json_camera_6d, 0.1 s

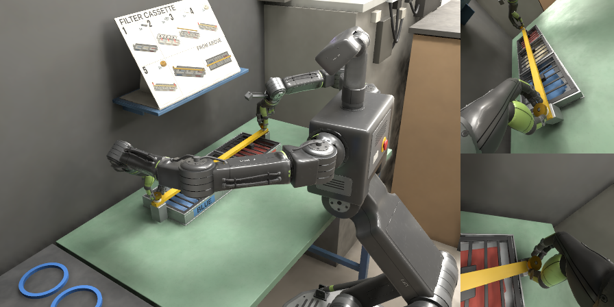R 138 -122 1917, 4 87 48, -24 -46 85, 23, tips 15 28 124, 24 65 125, 7 66 125, -10 43 56, -22 42 51. L -238 130 1489, 5 88 48, -50 44 -75, 23, tips 15 -28 124, 23 -65 125, 6 -66 125, -10 -43 56, -22 -42 51. Base. Camera 915, -5 -88 -48
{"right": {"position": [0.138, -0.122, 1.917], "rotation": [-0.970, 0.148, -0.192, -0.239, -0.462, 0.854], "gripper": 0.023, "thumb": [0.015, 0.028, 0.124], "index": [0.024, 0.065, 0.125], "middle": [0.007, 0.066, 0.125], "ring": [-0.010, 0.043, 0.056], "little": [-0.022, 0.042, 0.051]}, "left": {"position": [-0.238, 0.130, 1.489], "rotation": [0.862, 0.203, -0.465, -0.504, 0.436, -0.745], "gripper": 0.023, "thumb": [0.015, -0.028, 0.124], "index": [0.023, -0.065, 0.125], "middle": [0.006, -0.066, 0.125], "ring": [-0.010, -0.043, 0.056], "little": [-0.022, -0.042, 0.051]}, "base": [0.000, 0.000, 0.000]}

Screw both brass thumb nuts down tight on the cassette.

{"right": {"position": [0.138, -0.123, 1.916], "rotation": [-0.970, 0.153, -0.191, -0.241, -0.460, 0.855], "gripper": 0.008, "thumb": [0.017, 0.048, 0.118], "index": [0.022, 0.057, 0.123], "middle": [0.006, 0.056, 0.121], "ring": [-0.010, 0.044, 0.056], "little": [-0.022, 0.042, 0.050]}, "left": {"position": [-0.238, 0.129, 1.490], "rotation": [0.860, 0.201, -0.468, -0.507, 0.434, -0.745], "gripper": 0.008, "thumb": [0.014, -0.051, 0.117], "index": [0.022, -0.056, 0.123], "middle": [0.006, -0.055, 0.121], "ring": [-0.011, -0.043, 0.055], "little": [-0.022, -0.042, 0.051]}, "base": [0.000, 0.000, 0.000]}
